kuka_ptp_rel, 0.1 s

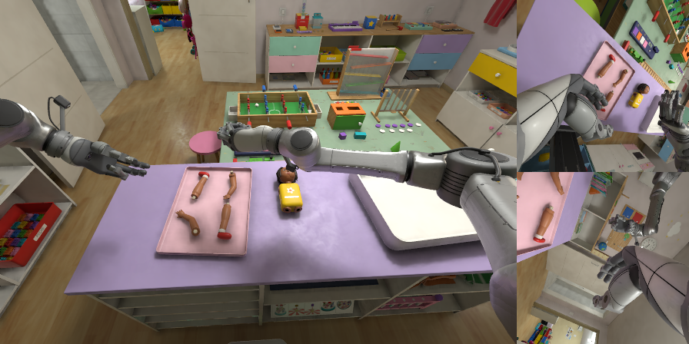R joints 60 46 -75 100 -46 -10 35, 686 37 1004, 93 33 -18, -34 94 2, 36, tips 14 25 134, 26 76 135, 7 77 135, -10 43 72. L joints 31 75 -23 108 121 -72 93, 553 282 1000, -25 -96 -14, -40 -3 92, 41, tips 14 -22 134, 25 -79 135, 7 -79 135, -11 -44 71. Torso joints 690. Base. Head -3 46. Camera 136 -3 1389, 69 -4 -72, -5 -100 0

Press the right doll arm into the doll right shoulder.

R: PTP_REL {A1 3.15, A2 -0.51, A3 -4.35, A4 0.20, A5 6.54, A6 -2.84, A7 2.59}
R: GRIP(35.8)
L: PTP_REL {A1 -0.03, A2 0.01, A3 0.03, A4 -0.01, A5 0.08, A6 0.00, A7 0.01}
L: GRIP(40.3)
